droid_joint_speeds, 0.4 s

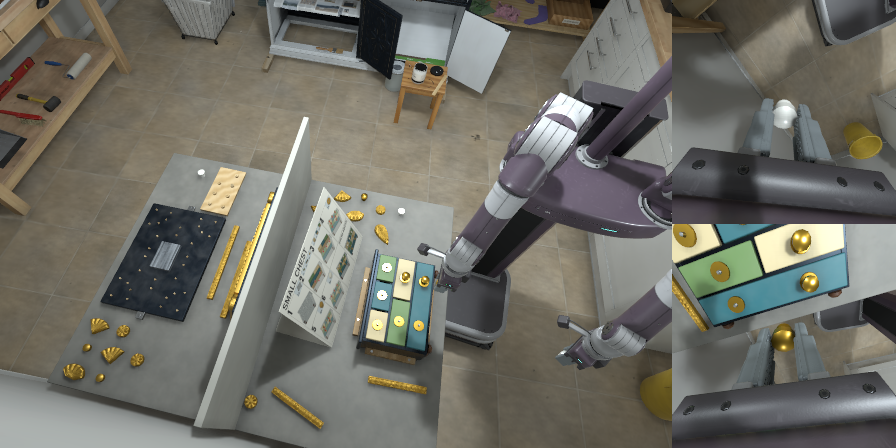R joints 21 24 35 95 0 25 -110, 404 -321 252, 0 0 -100, -100 1 0, 26. L joints -18 41 34 74 0 31 74, 478 52 202, 0 0 -100, -82 57 0, 26. Torso joints 938. Base. Camera 863 -513 1255, -47 -13 -87, -31 95 3

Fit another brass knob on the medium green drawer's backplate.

[0.13, 0.75, -0.28, -0.80, 0.03, 0.33, -1.39, 1.00, 0.00, 0.00, 0.00, 0.00, 0.00, 0.00, 0.00, 0.99, 0.000, 0.000, 0.000, 0.000]
